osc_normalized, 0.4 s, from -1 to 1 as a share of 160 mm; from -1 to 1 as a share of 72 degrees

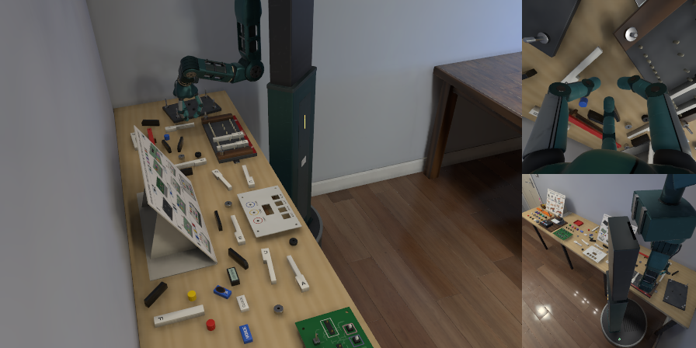R 270 172 80, -2 -1 -100, -91 42 2, 31, tips 0 -24 153, 20 12 152, -20 12 152. Base. Camera -791 1507 954, 39 -72 -58, -89 -46 -3

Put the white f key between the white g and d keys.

[0.239, -0.046, -0.141, 0.007, -0.014, -0.228, 0.58, 0.000, 0.000, 0.000, 0.000, 0.000, 0.000, 0.000, 0.000, 0.000, 0.000, 0.000, 0.000]
